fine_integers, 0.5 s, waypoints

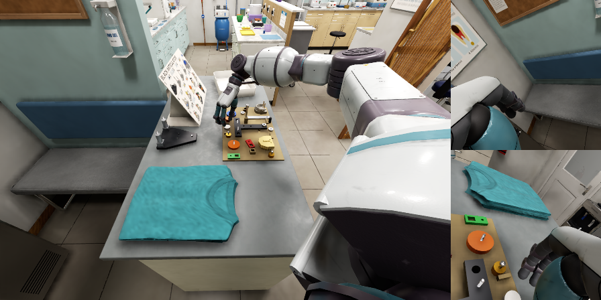R 651 -580 62, 1 5 -100, -1 100 5, 38, tips 21 29 153, 34 87 155, 9 88 155. L 720 174 468, 1 0 -100, -100 0 -1, 119, tips 22 14 152, 30 -130 154, 6 -130 154. Base. Head -47 45. Camera 169 -59 568, 48 -51 -71, -73 -68 0
65096,-57982,6237,-93,31309,824,3802,2111,2891,15337,3392,8710,15479,900,8756,15471,72024,17426,46772,-22182,22197,-72,11900,2153,1363,15191,2991,-12959,15360,581,-13011,15448,0,0,0,-8175,7937

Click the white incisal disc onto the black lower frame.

64598,-58135,2782,-228,31377,732,3846,2124,2864,15340,3391,8757,15478,899,8763,15467,72071,17458,46727,-22184,22198,-63,11900,2153,1363,15191,2991,-12959,15360,581,-13011,15448,-2,-7,2,-8170,7933
